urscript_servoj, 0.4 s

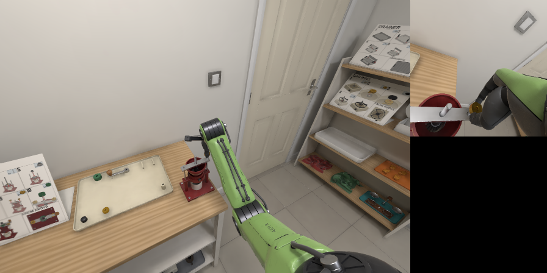R joints 35 16 96 -97 22, 613 -301 1072, 0 0 -100, 89 -46 0, 10, tips 15 29 124, 16 62 125, 7 45 63, -10 43 55. Torso joints 812. Base. Camera 127 -40 1581, 71 -36 -61, -46 -89 0
servoj([0.6034, 0.2857, 1.6822, -1.6924, 0.3877])
rq_move(229)
set_thumb([0.015, 0.029, 0.124])
set_index([0.016, 0.062, 0.125])
set_middle([0.007, 0.045, 0.063])
set_ring([-0.010, 0.043, 0.055])
set_torso([0.812])
set_base([0.000, 0.000, 0.0000])

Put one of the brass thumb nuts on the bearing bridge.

servoj([0.5969, 0.2832, 1.6776, -1.6898, 0.3898])
rq_move(255)
set_thumb([0.016, 0.042, 0.120])
set_index([0.018, 0.049, 0.121])
set_ring([-0.010, 0.043, 0.056])
set_base([0.000, 0.000, -0.0002])
